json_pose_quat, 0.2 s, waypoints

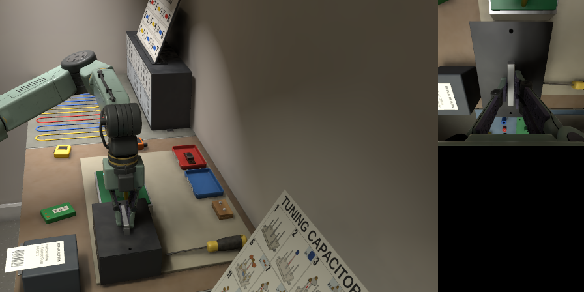R 585 -194 108, 0 0 -100, 100 -1 0, 11. Base. Camera 473 -1078 750, 31 84 -45, 95 -31 7
{"arm": {"position": [0.585, -0.194, 0.108], "rotation": [0.000, 0.709, 0.705, -0.002], "gripper": 0.011}, "base": [0.000, 0.000, 0.000]}

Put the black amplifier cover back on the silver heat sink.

{"arm": {"position": [0.585, -0.193, 0.126], "gripper": 0.000}}
